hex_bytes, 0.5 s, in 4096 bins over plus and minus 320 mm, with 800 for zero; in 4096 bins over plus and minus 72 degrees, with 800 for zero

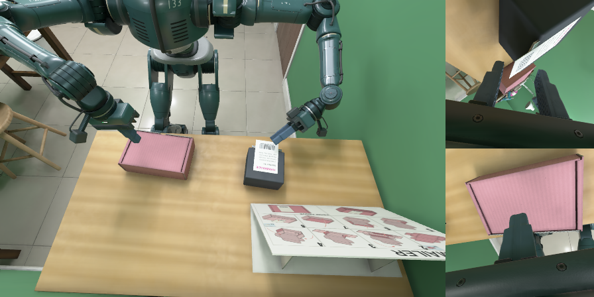R -244 497 301, 24 97 -4, -96 24 15, 0. L 182 580 350, -76 49 -43, -10 -74 -66, 41. Base. Camera 670, 1 88 48, 100 -1 0

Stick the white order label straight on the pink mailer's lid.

800800800800800800FFC81181684C7FB7FE804FEB800800800
